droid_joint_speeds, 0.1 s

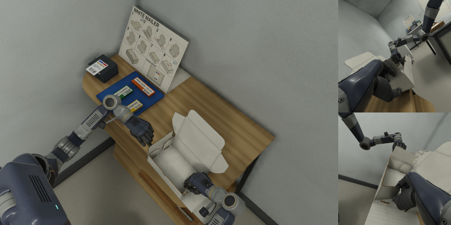R joints 33 52 -42 68 95 -94 -54, 507 -109 879, -19 42 -89, 21 90 39, 0, tips 11 45 120, 17 53 125, 7 45 63, -10 43 57, -22 41 51. L joints 43 52 -43 83 101 -89 -57, 493 127 943, 6 -50 -86, -10 86 -50, 20, tips 15 -24 124, 14 -75 126, 7 -43 74, -10 -41 66, -21 -40 59. Torso joints 478. Base. Camera 138 -393 2019, 41 43 -80, 73 -68 0

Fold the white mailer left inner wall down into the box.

[0.00, 0.00, 0.00, -0.03, 0.01, -0.01, -0.02, 1.00, 0.000, 0.000, 0.000, 0.000, 0.000, 0.000, 0.000, 0.000, 0.000, 0.000, 0.000, 0.000, 0.000, 0.000, 0.000, -0.20, 0.22, -0.16, 0.10, -0.28, 0.07, 0.34, 0.75, 0.000, 0.000, 0.000, 0.000, 0.000, 0.000, 0.000, 0.000, 0.000, 0.000, 0.000, 0.000, 0.000, 0.000, 0.000, 0.001, 0.000, 0.000, 0.00]
